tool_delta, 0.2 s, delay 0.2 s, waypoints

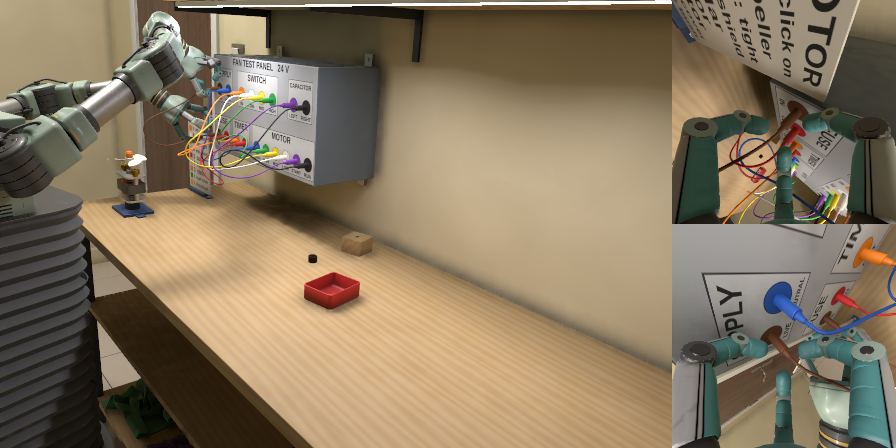R -370 164 1753, 38 64 67, -73 65 -20, 37, tips 0 -28 133, 23 13 132, -23 13 132. L -385 306 1772, 80 59 8, 33 -55 77, 39, tips 0 30 134, 22 -13 133, -22 -13 133. Base. Camera 533, 2 31 95, 100 -5 0

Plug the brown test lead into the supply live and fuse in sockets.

R501543424500500500503t500500500i502501500m498501500 L521477423499500500502t500498498i502499500m498499500 B500500500
